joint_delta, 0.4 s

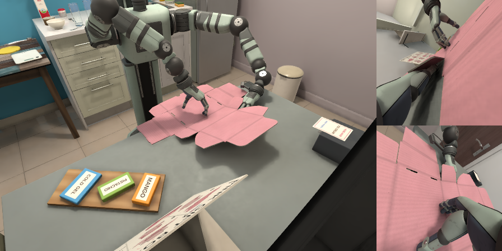R joints 124 1 42 96 22 -4 -42, 512 36 842, -1 -13 -99, 65 75 -11, 81, tips 13 -10 103, 18 89 104, 3 79 106, -11 90 102. L joints 94 43 40 65 -23 -41 -88, 600 222 787, 18 -37 -91, -37 84 -41, 27, tips 46 -85 67, 22 -118 85, 4 -130 85, -14 -119 86. Torso joints 641. Base. Camera 1153 -326 1379, -68 35 -65, 47 88 -3

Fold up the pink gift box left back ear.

R463512440407372341245500t500499500i500500500m501520499 L502509508503491482508495t503496492i500498497m500501500r500498496 B500500500
